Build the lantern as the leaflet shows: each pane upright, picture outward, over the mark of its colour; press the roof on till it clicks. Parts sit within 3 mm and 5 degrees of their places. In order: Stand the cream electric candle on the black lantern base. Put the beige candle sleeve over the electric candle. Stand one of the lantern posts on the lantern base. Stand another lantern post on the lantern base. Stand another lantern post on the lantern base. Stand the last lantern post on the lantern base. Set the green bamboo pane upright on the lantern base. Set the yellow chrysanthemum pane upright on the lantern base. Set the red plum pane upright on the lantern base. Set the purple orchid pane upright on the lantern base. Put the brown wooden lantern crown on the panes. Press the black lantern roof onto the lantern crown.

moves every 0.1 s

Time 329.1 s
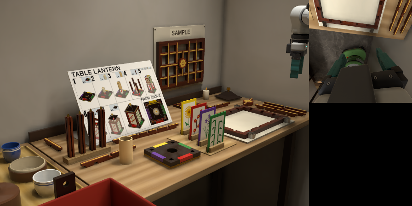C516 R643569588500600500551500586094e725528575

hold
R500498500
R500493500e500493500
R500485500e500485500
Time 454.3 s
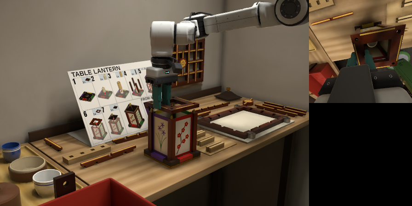C516 R505580516500600500577501564027e540521595

R501502500
R502504500
R501505500
R501505500
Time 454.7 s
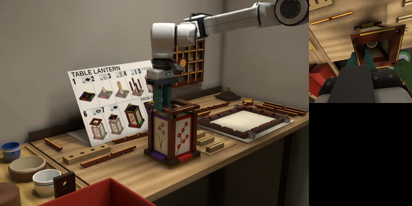C516 R505582516500600500577500564027e541522595

R500505500
R500504500
R500504500
R500504500
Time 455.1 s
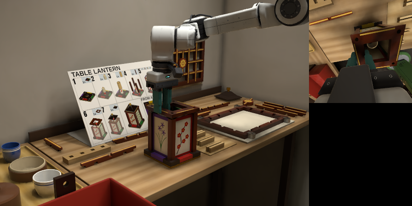C516 R505584516500600500577500564027e541524595

R500505500
R501504500
hold
hold
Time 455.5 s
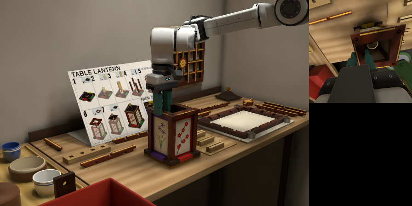C516 R505585516500600500577500564027e541525594

R500500500500501500517
hold
R500500500499500501500
hold
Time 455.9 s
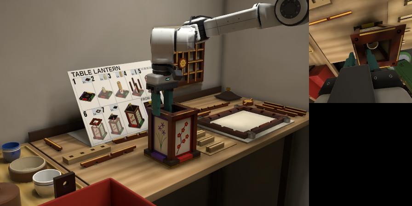C516 R505585516500600500577500564039e541525595

R500500500500500500500
hold
hold
hold
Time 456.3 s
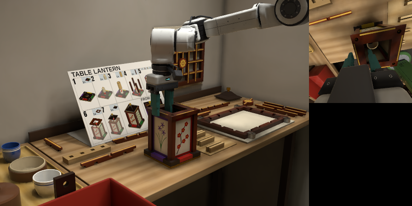C516 R505585516500600500577500564044e541525594

R500487500
R501474503e499485505
R507472519500502501500e508481519
R513478537501503501500
